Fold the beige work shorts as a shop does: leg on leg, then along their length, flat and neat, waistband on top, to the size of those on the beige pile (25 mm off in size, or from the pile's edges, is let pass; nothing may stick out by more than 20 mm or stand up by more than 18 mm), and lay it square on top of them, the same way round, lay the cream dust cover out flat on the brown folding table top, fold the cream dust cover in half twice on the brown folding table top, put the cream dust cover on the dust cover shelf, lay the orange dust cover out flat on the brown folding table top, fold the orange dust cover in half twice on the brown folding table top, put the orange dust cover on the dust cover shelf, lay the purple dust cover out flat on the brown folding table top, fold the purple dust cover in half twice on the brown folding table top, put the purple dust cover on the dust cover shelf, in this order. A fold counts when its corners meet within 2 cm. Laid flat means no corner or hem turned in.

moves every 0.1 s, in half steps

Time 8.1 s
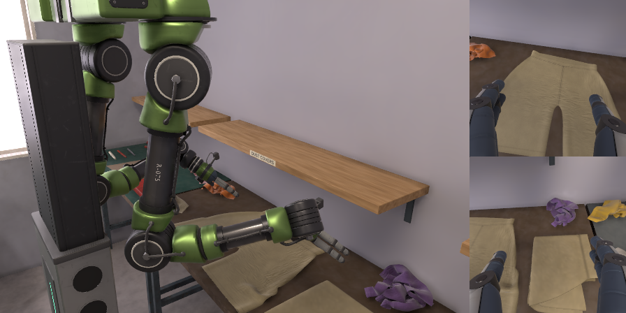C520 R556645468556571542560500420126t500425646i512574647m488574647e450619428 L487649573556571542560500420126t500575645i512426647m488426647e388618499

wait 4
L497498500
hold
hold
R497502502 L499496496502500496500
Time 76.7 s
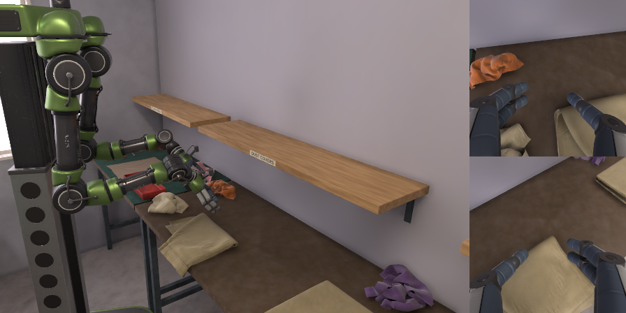C520 R479665568561579502503500400060t500461646i512538647m488538647e367628515 L461664636564574519528500404060t500539645i512462646m488462646e337626623

Re497466500 Le500466500
hold
Re500482500 L497498500e500482500
hold
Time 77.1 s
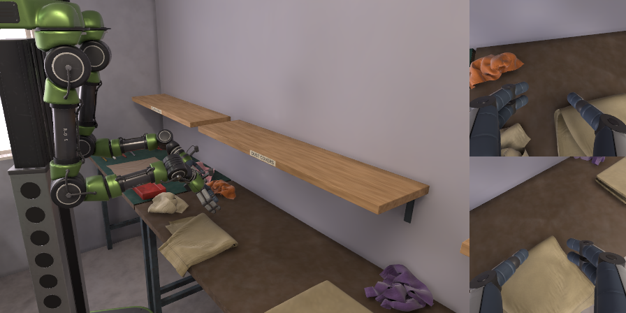C520 R479665568561579502503500400060t500461646i512538647m488538647e366624514 L461665636564575519528500404060t500539645i512462646m488462646e337622623

hold
hold
hold
R503508500502510506500t500496500i500505500m500504500 L499508488501510509500t500504500i500495500m500496500
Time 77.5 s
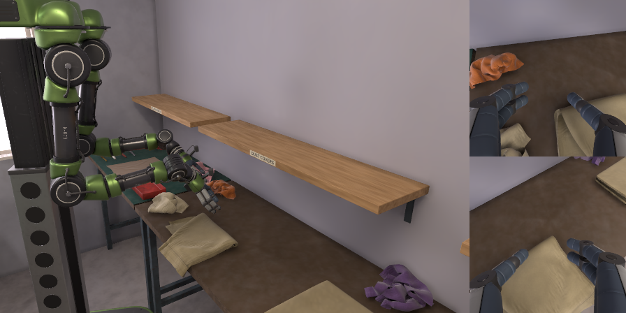C520 R479665568561579502503500400060t500461646i512538647m488538647e366623514 L461664636564575518528500404061t500540645i512462646m488462646e336621623

R508518501505518514500t500495500m500505500 L500518480502522516500t500505500m500495500
R514528502507526520500 L502528472505530524500t500504500
R517532503508528521500 L504532468504534526500
R517534503509530523500 L504532468506536528500
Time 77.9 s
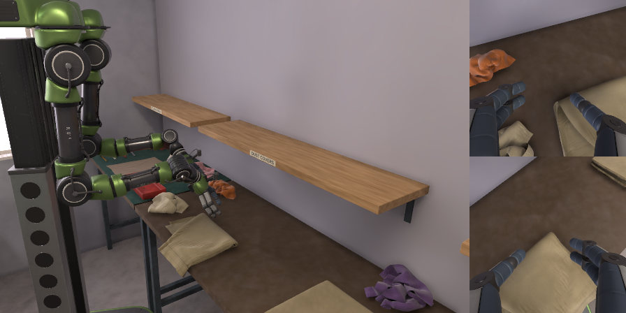C520 R481669569553585497489503401069t500456646i512542647m488543647e370624516 L462669632557581511512505401069t500544645i512458646m488458646e342622625

R516534501509530523500 L503532466504536526500
R516534501509532523500 L503532466504536526500
R514534502509532523500i500501500 L501532467504536529500
R515532504509530523500 L501532467504536529500
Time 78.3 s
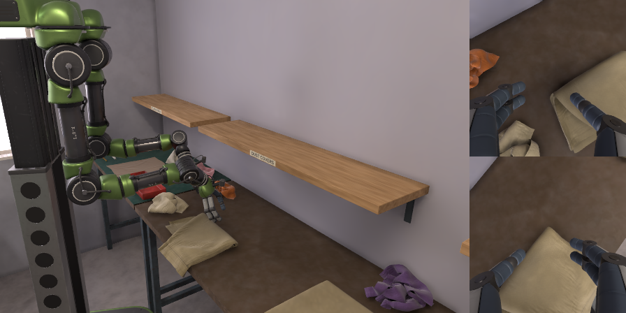C520 R483675569541591494472506404070t500456646i512542647m488543647e376624519 L462675626546589503492508401069t500544645i512458646m488457646e351624627

R515534504509530523500 L503534466504536529500
R517534503508530521500 L503534466506536528500
R516534501508530521500 L503534466506536528500
R516534501508530521500 L503532466504536526500
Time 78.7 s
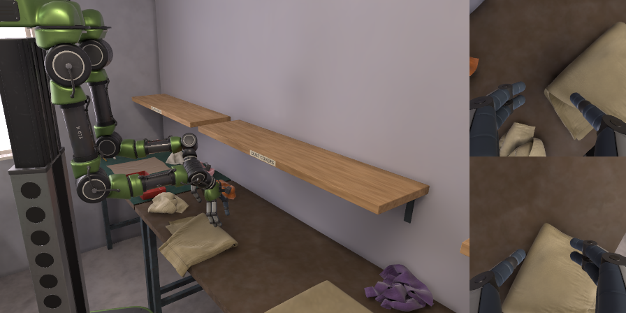C520 R486681569528596492456506410070t500456646i512543647m488543647e383624522 L462681621532595498471508404069t500544645i512458646m488457646e362624629

R516534501509530523500 L504534465503534528500
R516534501509530523500 L504534465503534528500
R517534503509530523500 L504534465506534528500
R517534503509530523500 L504534465506536528500
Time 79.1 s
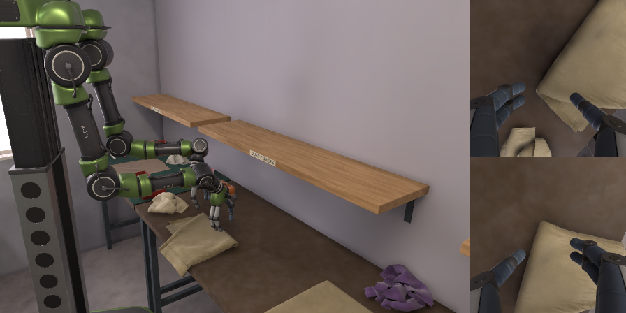C520 R488687570515599494441504419070t500456646i512543647m488543647e389623525 L463686616517598496453504412069t500544645i512458646m488457646e374623629

R516532501508530521500 L503532466504534526500
R510522500506522515500 L501522474502526520500
hold
R500502500
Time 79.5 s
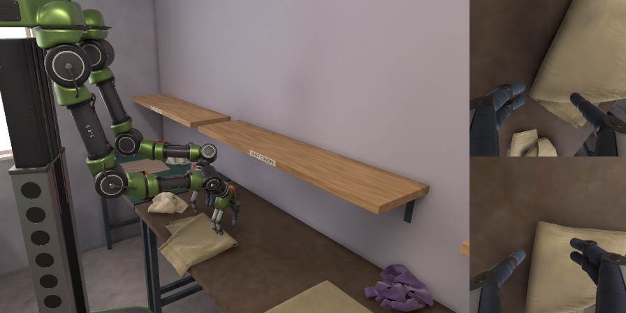C520 R490691570506600496432501426070t500456646i512543647m488543647e395622527 L463690612506600496442500419069t500544645i512458646m488457646e384621628

hold
hold
hold
R501516502499500506500 L502516499499500506500
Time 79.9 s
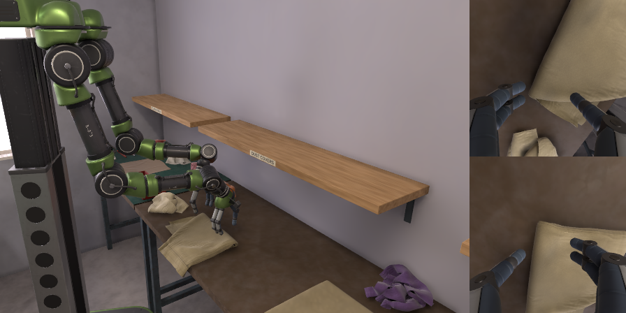C520 R490690570506600496432501426070t500456646i512543647m488543647e395622527 L463690612505600496441500419069t500544645i512458646m488457646e385620628

R501530502497500510500 L506532498497502510500
R502542503496500515500 L508544497498502514500
R501548502496500515500 L509548499496504515500
R502548503497500517500 L509548499496504515500
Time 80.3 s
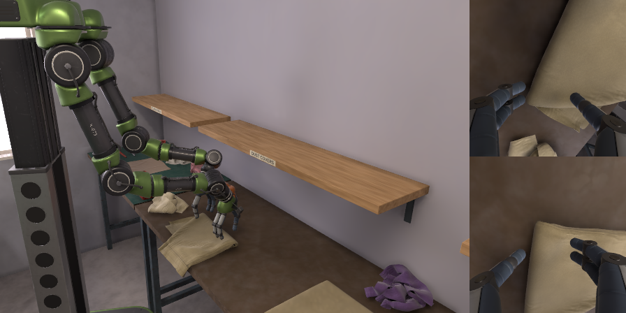C520 R490697570498600494432494427070t500456646i512543647m488543647e400621529 L464697611498600494440494420069t500544645i512458646m488457646e391618628

R500550503497500517500 L508548497495504516500
R501548504497500517500 L509548496496504518500
R498548504496500515500 L508546497496504515500
R500534503 L503532498498502511500
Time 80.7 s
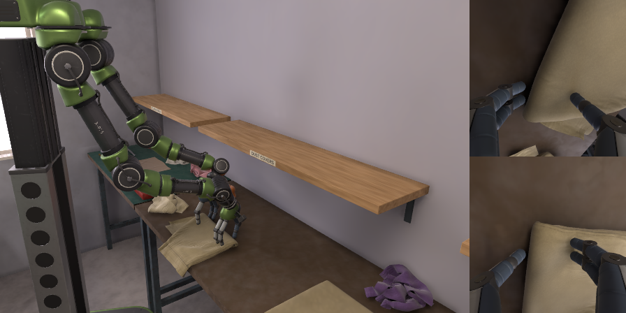C520 R490705571489599492433487427070t500456646i512543647m488543647e408618532 L466705611489599492439487422069t500544645i512458646m488457646e404612628

R498518501499502506500
L499506498
hold
hold
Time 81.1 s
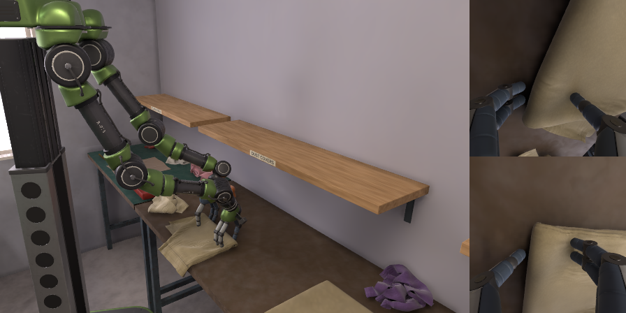C520 R490706571488599492433486427070t500456646i512543647m488543647e410617533 L466706611487599492440486422070t500544645i512457646m488457646e409610628

hold
hold
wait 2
R497502500t500505500i500495500m500495500 Lt500495500i500505500m500505500
R497502500500500497500 L497500500500500497500
